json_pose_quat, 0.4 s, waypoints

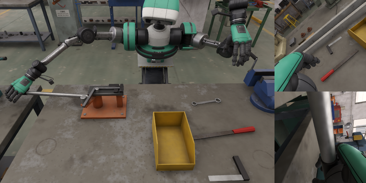R 529 -841 49, 16 -69 -71, 98 1 21, 22, tips 13 28 125, 21 65 125, 4 65 125, -12 65 122, -27 68 109. L 564 265 328, 1 0 -100, -100 -1 -1, 96, tips 15 12 123, 21 -106 124, 4 -106 125, -13 -107 122, -28 -104 102. Camera 1270 -163 707, -77 1 -64, 1 100 0
{"right": {"position": [0.529, -0.841, 0.049], "rotation": [0.329, 0.678, 0.629, -0.190], "gripper": 0.022, "thumb": [0.013, 0.028, 0.125], "index": [0.021, 0.065, 0.125], "middle": [0.004, 0.065, 0.125], "ring": [-0.012, 0.065, 0.122], "little": [-0.027, 0.068, 0.109]}, "left": {"position": [0.564, 0.265, 0.328], "rotation": [0.002, -0.710, 0.704, -0.003], "gripper": 0.096, "thumb": [0.015, 0.012, 0.123], "index": [0.021, -0.106, 0.124], "middle": [0.004, -0.106, 0.125], "ring": [-0.013, -0.107, 0.122], "little": [-0.028, -0.104, 0.102]}}

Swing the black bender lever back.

{"right": {"position": [0.548, -0.830, 0.049], "rotation": [0.320, 0.690, 0.612, -0.216], "gripper": 0.006, "thumb": [0.018, 0.041, 0.123], "index": [0.021, 0.064, 0.125], "little": [-0.027, 0.067, 0.109]}, "left": {"position": [0.565, 0.264, 0.327]}}
